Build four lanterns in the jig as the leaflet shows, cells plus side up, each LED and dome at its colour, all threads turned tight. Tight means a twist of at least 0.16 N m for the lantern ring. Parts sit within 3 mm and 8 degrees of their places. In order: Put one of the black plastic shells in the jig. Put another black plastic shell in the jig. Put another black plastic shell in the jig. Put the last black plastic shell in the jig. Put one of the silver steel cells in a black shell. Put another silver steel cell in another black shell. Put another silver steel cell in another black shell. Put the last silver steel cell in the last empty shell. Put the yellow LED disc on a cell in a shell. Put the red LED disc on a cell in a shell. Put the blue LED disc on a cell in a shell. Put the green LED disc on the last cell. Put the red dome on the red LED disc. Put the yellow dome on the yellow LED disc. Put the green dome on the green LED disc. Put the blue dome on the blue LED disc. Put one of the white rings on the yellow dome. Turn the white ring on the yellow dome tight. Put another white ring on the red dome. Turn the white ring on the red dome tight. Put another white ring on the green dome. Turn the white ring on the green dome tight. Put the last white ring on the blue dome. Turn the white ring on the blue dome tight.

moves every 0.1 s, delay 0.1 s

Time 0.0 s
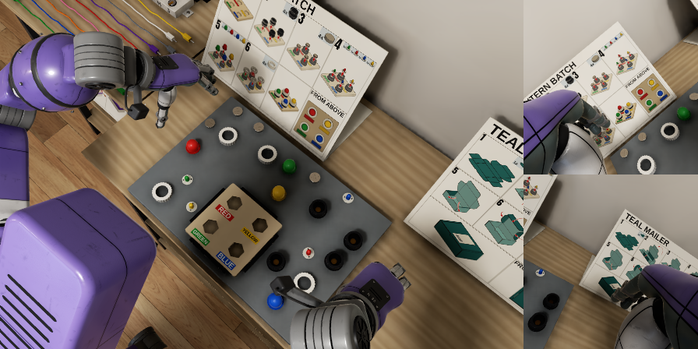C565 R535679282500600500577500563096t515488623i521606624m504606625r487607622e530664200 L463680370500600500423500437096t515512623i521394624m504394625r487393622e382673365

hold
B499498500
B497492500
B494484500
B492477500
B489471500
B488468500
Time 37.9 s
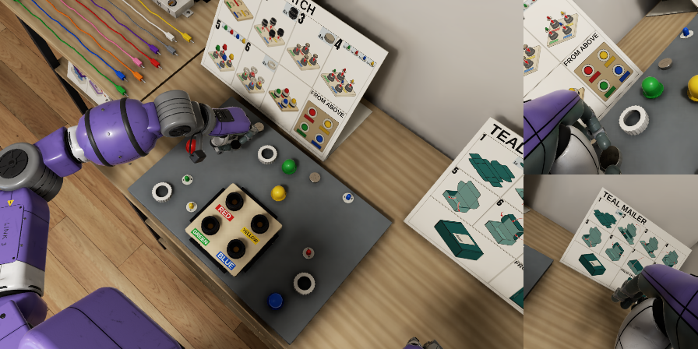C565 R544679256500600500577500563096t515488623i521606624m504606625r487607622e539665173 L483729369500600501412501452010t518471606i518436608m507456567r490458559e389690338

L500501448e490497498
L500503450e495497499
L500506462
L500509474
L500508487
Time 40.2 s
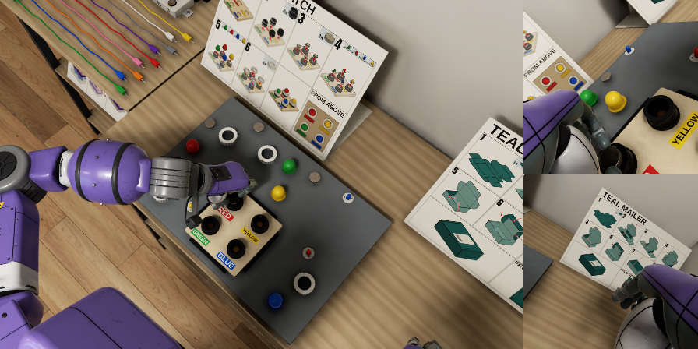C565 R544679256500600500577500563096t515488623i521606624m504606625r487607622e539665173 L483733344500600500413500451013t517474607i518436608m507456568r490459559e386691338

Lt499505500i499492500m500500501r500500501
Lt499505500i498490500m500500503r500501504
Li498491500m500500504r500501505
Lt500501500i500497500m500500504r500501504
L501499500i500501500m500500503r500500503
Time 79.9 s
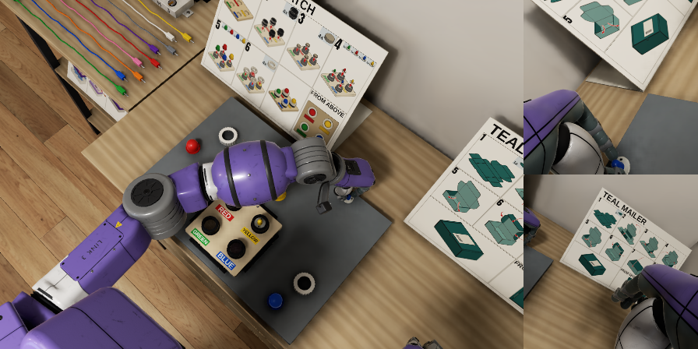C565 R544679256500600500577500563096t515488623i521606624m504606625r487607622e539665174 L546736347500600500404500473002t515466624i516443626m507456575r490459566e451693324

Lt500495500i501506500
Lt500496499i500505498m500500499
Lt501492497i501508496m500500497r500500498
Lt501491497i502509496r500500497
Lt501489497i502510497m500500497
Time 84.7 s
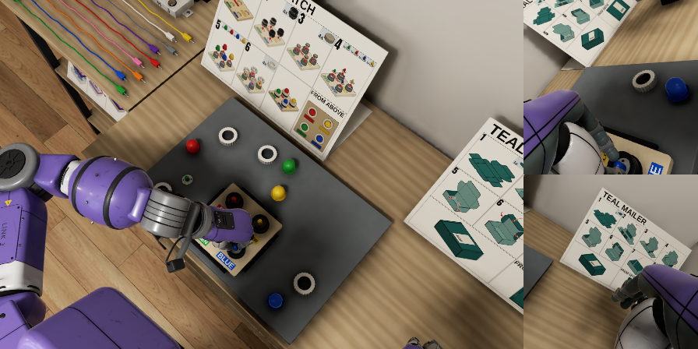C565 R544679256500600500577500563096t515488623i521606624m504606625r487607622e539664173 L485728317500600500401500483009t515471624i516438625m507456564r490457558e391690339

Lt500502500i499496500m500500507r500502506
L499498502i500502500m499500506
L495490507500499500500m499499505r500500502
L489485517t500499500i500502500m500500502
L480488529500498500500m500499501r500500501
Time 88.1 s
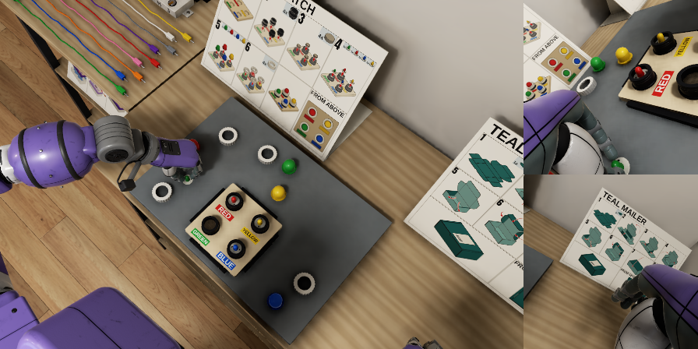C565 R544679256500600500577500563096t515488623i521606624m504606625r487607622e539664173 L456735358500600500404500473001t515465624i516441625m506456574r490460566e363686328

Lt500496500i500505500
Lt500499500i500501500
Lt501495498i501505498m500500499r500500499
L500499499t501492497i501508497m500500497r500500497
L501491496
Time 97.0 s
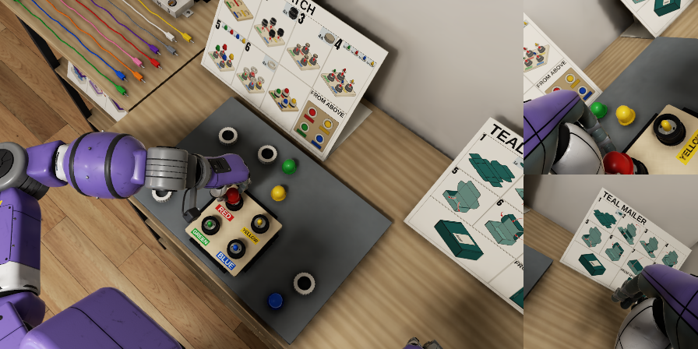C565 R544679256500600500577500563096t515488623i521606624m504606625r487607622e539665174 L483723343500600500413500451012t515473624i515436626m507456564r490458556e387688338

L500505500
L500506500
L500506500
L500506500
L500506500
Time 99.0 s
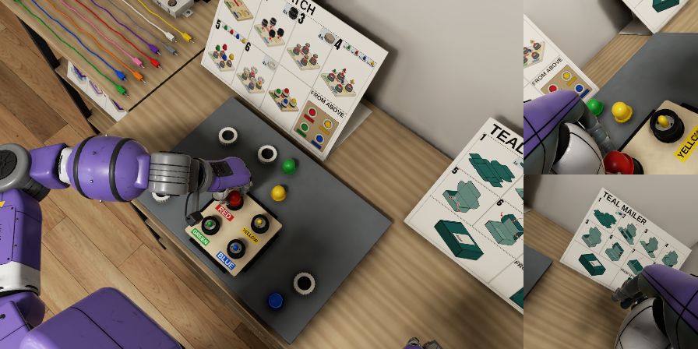C565 R544679256500600500577500563096t515488623i521606624m504606625r487607622e539665174 L484728344500600501413501451013t516473624i515436626m507455563r490457555e387690338

hold
hold
Lt500490498i501511497
Lt500495499i501505499
L500500500t501500500i501500500
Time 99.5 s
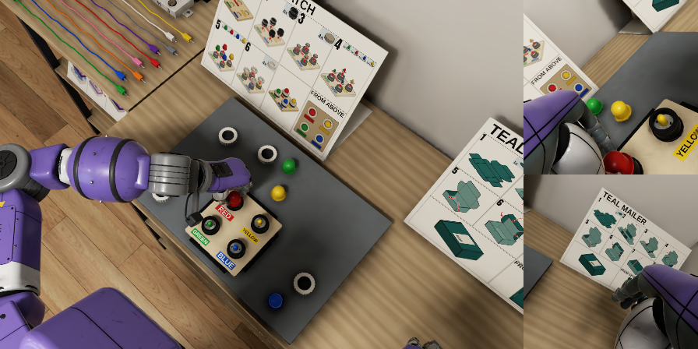C565 R544679256500600500577500563096t515488623i521606624m504606625r487607622e539665174 L484728344501600501413501451013t516473624i515437626m507455563r490457555e387690338

Lt500501500i500499500
Lt500501500i500498500
Lt500502500i500498500
Lt500503500i500497500
L500499500t500508500i500490500m500501505r500502504
L500496500t499508500i499490500m500501506r500501505
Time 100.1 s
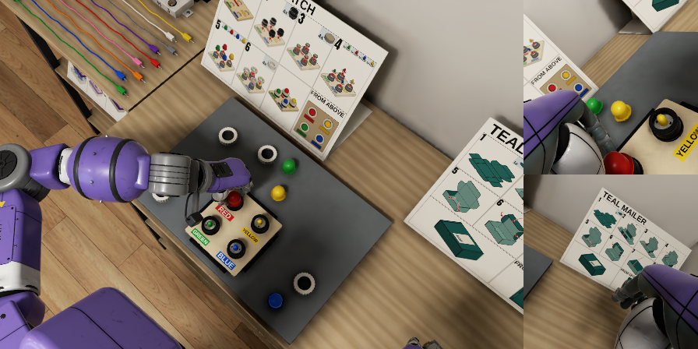C565 R544679256500600500577500563096t515488623i521606624m504606625r487607622e539665174 L484728344500600501413501451019t516477625i515432626m507455563r490457555e387690338

L500487500t499505500m500500506r500501505
L502479500m499500506r500501506
L509475502m499501505
L519478505499501501500m500501504r500501504
L532489508m500500502
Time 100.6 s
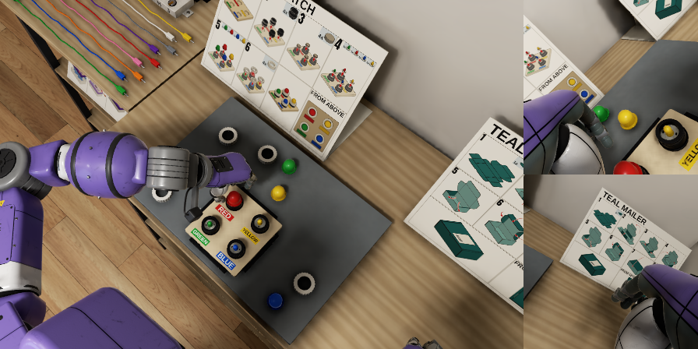C565 R544679256500600500577500563096t515488623i521606624m504606625r487607622e539665174 L486719344500600500413501451029t515484625i515423626m506457573r490459564e393688339

L540504509500501500500
L542513509501501500500e538504501
L539519509501502500500e535505499
L527521506e522506499
L514521503
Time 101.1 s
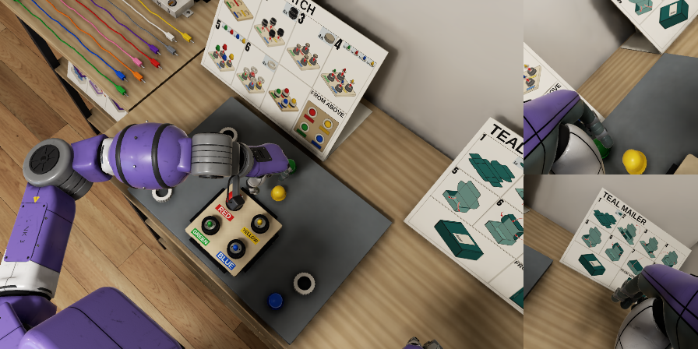C565 R544679256500600500577500563096t515488623i521606624m504606625r487607622e539665173 L505723348499600500411499454029t515484625i515423626m506456574r490460566e411689340

L505513502
hold
hold
hold
hold
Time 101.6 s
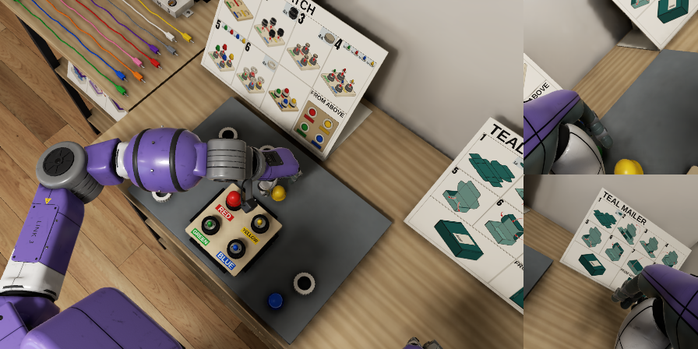C565 R544679256500600500577500563096t515488623i521606624m504606625r487607622e539665174 L507727349500600500411500454029t515484625i515423626m506456574r490460566e411691340

L500505500t500497500i501505500
L500511500t500495500i501507500
L500515500t500495500i500507500
L500515500t500495500i500507500
L500511500t500495500i500507500
L500506500t500495500i500507500
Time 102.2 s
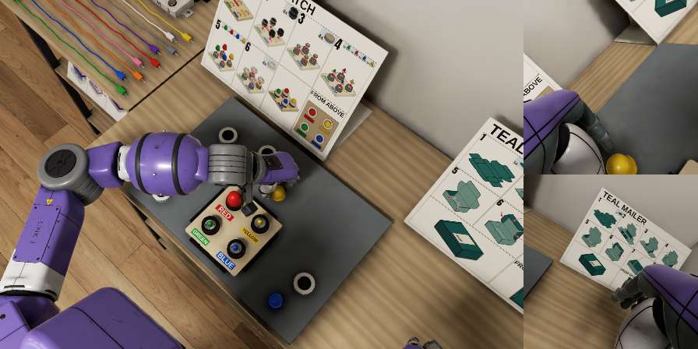C565 R544679256500600500577500563096t515488623i521606624m504606625r487607622e539665174 L507733349500600500411500454019t515478625i515432626m506456574r490460566e411694339

Lt500495500i500508500
L500501500t500499500i500504499
Lt500495499i501507498m500500499
Lt500490497i501510496m500500497r500500497
Lt501487496i502512496
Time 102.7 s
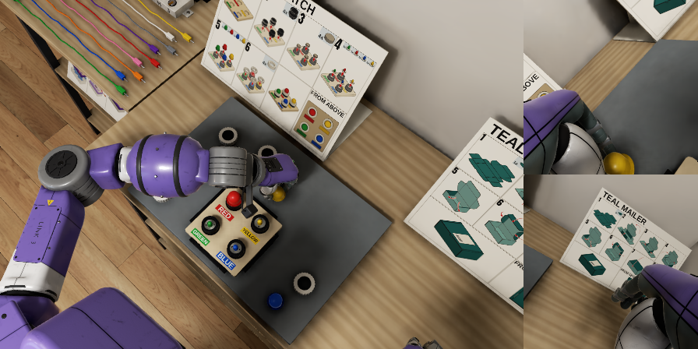C565 R544679256500600500577500563096t515488623i521606624m504606625r487607622e539665174 L507734349500600500411500454014t515475625i515437626m506456574r490460566e411694339

Lm500500497r500500497
Lm500500497r500500497
L500500499t501488498m500500497
Lm500500497r500500497
hold
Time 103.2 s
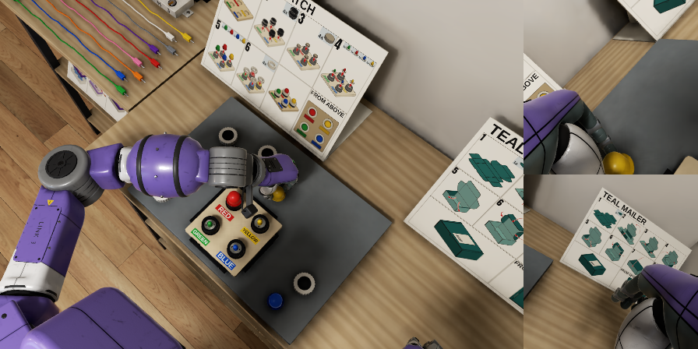C565 R544679256500600500577500563096t515488623i521606624m504606625r487607622e539665174 L507734349500600500411500454013t515475624i516438626m506456569r490460561e411694339

Lm500500497r500499497
hold
L500495499500501500500t501488497m500500497r500499498
L499485497
L494477490500502500500m500499498r500499499
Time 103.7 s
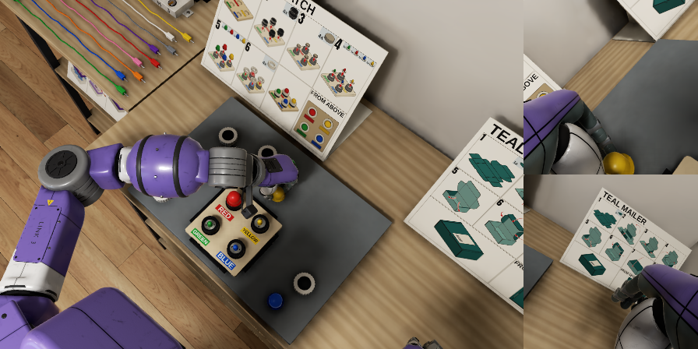C565 R544679256500600500577500563096t515488623i521606624m504606625r487607622e539665174 L507733349500600500411500454013t515474624i516438626m506456565r490458557e411693340

L488473479500502500500
L483476470500502500500
L480484465500502500500e484491501
L482493468499502500500
L487502476499502500500
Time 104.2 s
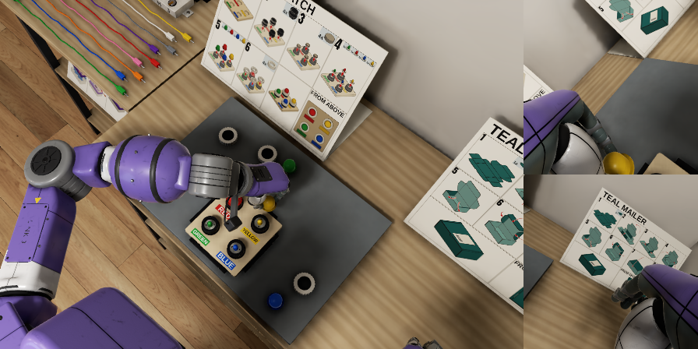C565 R544679256500600500577500563096t515488623i521606624m504606625r487607622e539665174 L500722335500600501410501457013t515474624i516438626m506455563r490458556e404689340

L492506486
L497504494
hold
hold
L500501500
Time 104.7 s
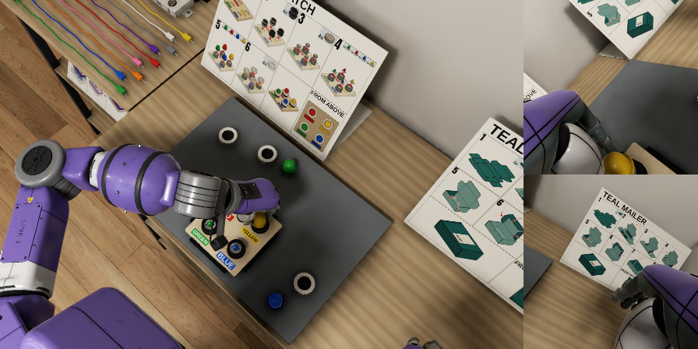C565 R544679256500600500577500563096t515488623i521606624m504606625r487607622e539665174 L497723330500600500409500458013t515474624i516438626m506455563r490458556e403690340

L501502500
L501504500
L501505501
L500506500
L500506500
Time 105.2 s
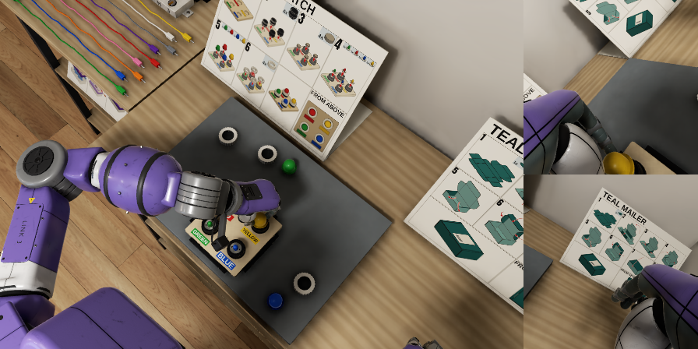C565 R544679256500600500577500563096t515488623i521606624m504606625r487607622e539665174 L498725331500600500409500458013t515474624i516438626m506455563r490458556e403690340

L500506500t502488497r500499499
L500506500
L500506500
hold
L500499500
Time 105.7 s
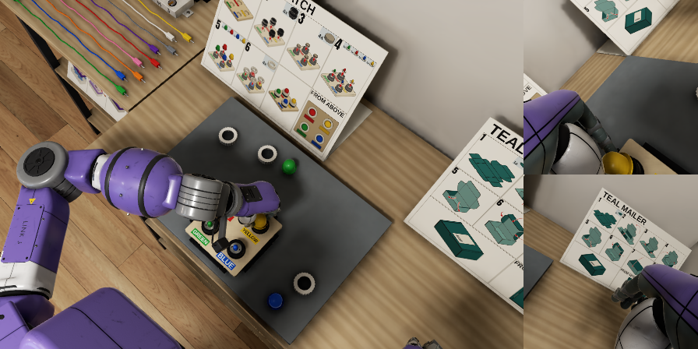C565 R544679256500600500577500563096t515488623i521606624m504606625r487607622e539665174 L498728330500600500409500459013t516474624i516438626m506455563r490457555e403692340

hold
hold
hold
hold
hold
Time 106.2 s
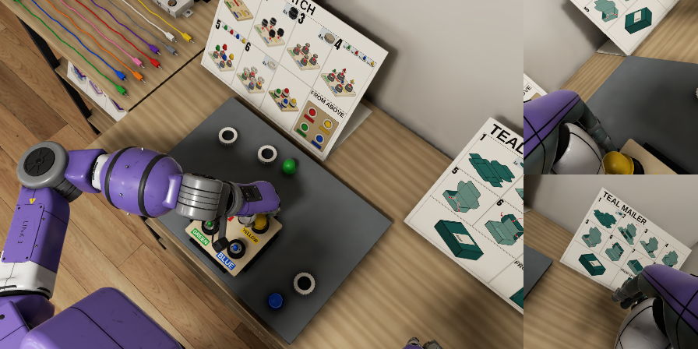C565 R544679256500600500577500563096t515488623i521606624m504606625r487607622e539665174 L498727331500600500409500459013t516474624i516438626m506455563r490457555e403691340

hold
L500502500
L500503500
hold
L500501500
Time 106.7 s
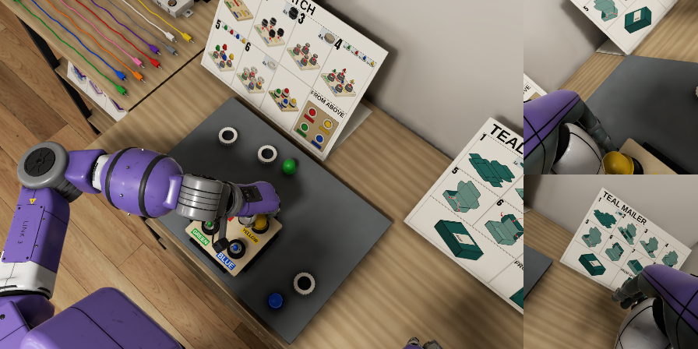C565 R544679256500600500577500563096t515488623i521606624m504606625r487607622e539665174 L498728331500600500409500459013t516474624i516438626m506455563r490457555e403692340

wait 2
Lt501493499i501506499
L500499500t500499500i500501500
Lt500501500i500499500
Lt500502500i500499500
Lt500502500i500498500
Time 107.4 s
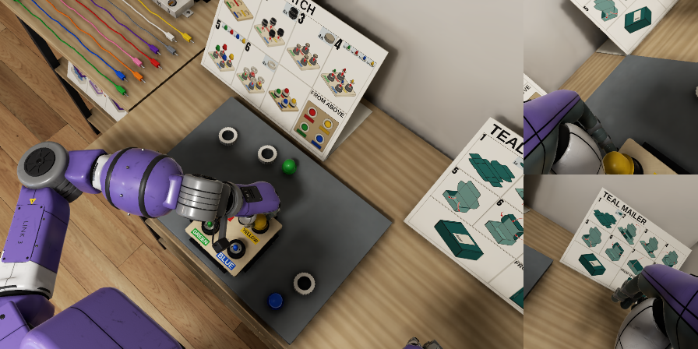C565 R544679256500600500577500563096t515488623i521606624m504606625r487607622e539665174 L498728331500600500409500459016t516476624i516436626m506455563r490457555e403692340

Lt500502500i500498500
L500499500t500507500i500490500m500500502r500502503
L500496500t500508500i500489499m500501506r500501505
L500485501t500505500m500500506r500501505
L502476505i499496500m500500506r500501506
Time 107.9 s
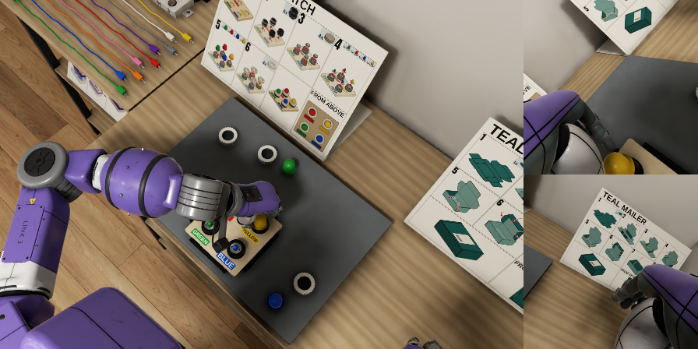C565 R544679256500600500577500563096t515488623i521606624m504606625r487607622e539665174 L498726331500600500409500459028t515483624i516426625m506456567r490458559e403691340

L510480521500499500500m500501505r500501505
L519490539500498501500t500499500m500501504r500501504
L524499550
L524503551500499500500e521498499
L523507551500498499500r500500501
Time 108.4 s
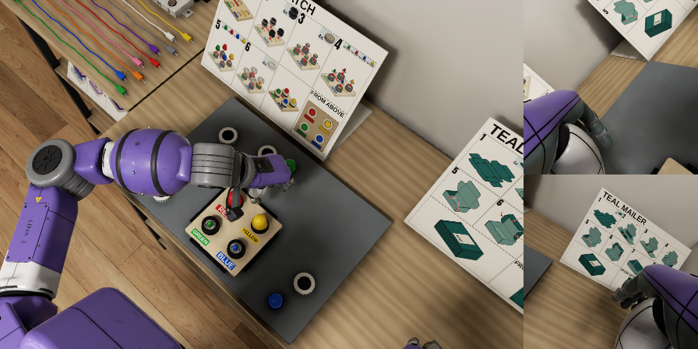C565 R544679256500600500577500563096t515488623i521606624m504606625r487607622e539665174 L505720347499600499410499457029t515483624i515423626m506456574r490460565e412689340

L522510548501498499500
L517516536501498500500
L510519521
L504514510501499499500
hold
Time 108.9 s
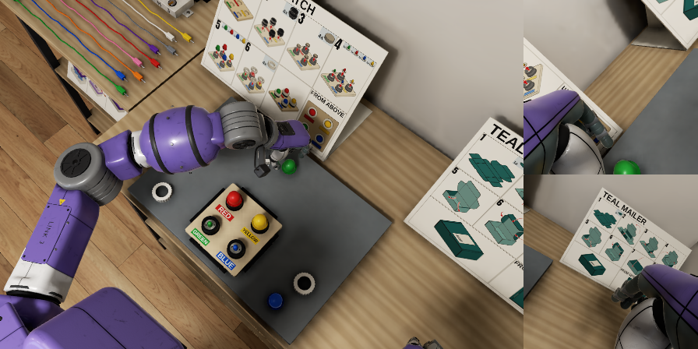C565 R544679256500600500577500563096t515488623i521606624m504606625r487607622e539665174 L514727365499600499411499455029t515483624i515423626m506456574r490459566e420691338

hold
hold
L500506500t499497500i500504500
L501511500t499495500i500507500
L501515500t500495500
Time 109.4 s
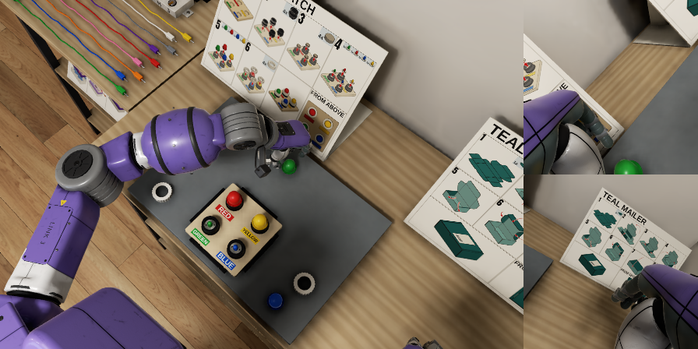C565 R544679256500600500577500563096t515488623i521606624m504606625r487607622e539665174 L514729365500600500411500454026t515481624i515425626m506456574r490459566e420692338

L501514500t500496500i500507500
L500512500t500496500i500507500
L499507500t500496500i500507500
Lt500495500i501507500
Lt500495500
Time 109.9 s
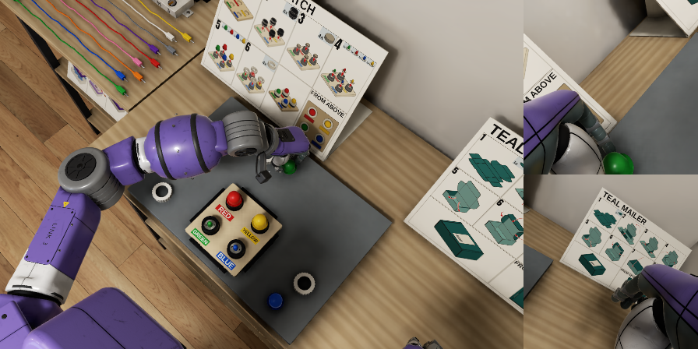C565 R544679256500600500577500563096t515488623i521606624m504606625r487607622e539665174 L514734365500600500411500454015t515475625i515435626m506456574r490459566e420695338

Lt500496499i501506498
Lt501492498i501510497m500500498r500500498
L500498500t501494498i501508497m500500497r500500497
L497488498500501500500i501505498m500500497r500500497
L492476494500503500500m500500497r500500497
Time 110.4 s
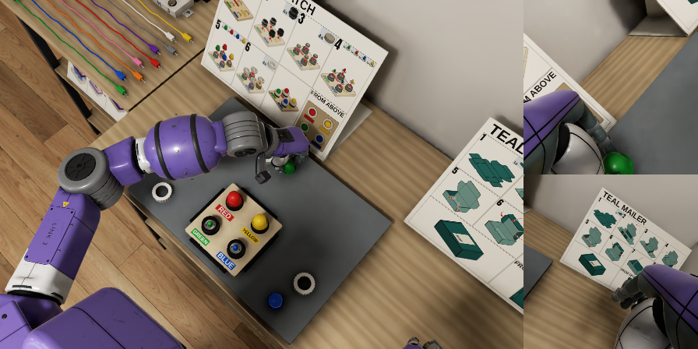C565 R544679256500600500577500563096t515488623i521606624m504606625r487607622e539665174 L514734365500600500411500454014t515475624i516437626m506456572r490459564e419694338

L481470484500505500500i500505499m500500497r500500497e480485504
L470469474500506500500t500495499m500500497
L462475469500505500500t500495499i500507498r500499498
L459481466500505501500t500493499i501508498m500500498r500499498
L458485464499506501500t501492499i502509498m500500497r500499498
